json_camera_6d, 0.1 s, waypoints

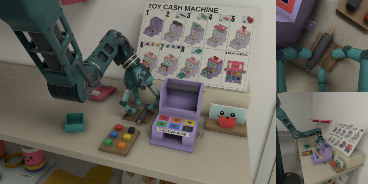R 10 60 896, 10 92 37, -95 -2 32, 48, tips 0 -33 136, 28 16 137, -28 16 136. Base. Camera 456, 3 -91 -42
{"arm": {"position": [0.010, 0.060, 0.896], "rotation": [-0.307, 0.385, -0.870, -0.946, -0.025, 0.323], "gripper": 0.048, "thumb": [0.000, -0.033, 0.136], "index": [0.028, 0.016, 0.137], "middle": [-0.028, 0.016, 0.136]}, "base": [0.000, 0.000, 0.000]}

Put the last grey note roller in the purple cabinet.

{"arm": {"position": [0.009, 0.072, 0.903], "rotation": [-0.302, 0.388, -0.871, -0.948, -0.023, 0.319], "gripper": 0.048, "thumb": [0.000, -0.033, 0.136], "index": [0.028, 0.016, 0.137], "middle": [-0.028, 0.016, 0.136]}, "base": [0.000, 0.000, 0.000]}
